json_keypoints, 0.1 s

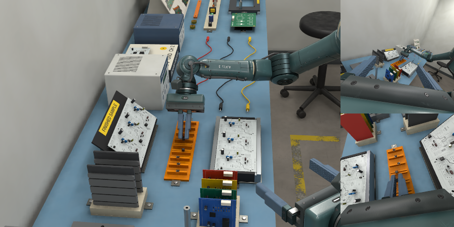R 553 -178 53, 5 69 -72, 100 -8 0, 7. L 335 329 320, 55 -83 -7, -83 -55 0, 110. Base. Camera 467 989 881, 9 -84 -54, -100 -7 -5
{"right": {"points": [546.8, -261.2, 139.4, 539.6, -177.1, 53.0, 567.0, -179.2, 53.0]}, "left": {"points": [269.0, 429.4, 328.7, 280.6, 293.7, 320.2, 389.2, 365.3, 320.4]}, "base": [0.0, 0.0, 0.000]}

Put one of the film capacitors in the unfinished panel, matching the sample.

{"right": {"points": [514.6, -252.9, 160.3, 510.8, -169.0, 74.0, 530.8, -170.5, 74.0]}, "left": {"points": [268.9, 429.5, 328.7, 280.5, 293.8, 320.2, 389.1, 365.3, 320.5]}}
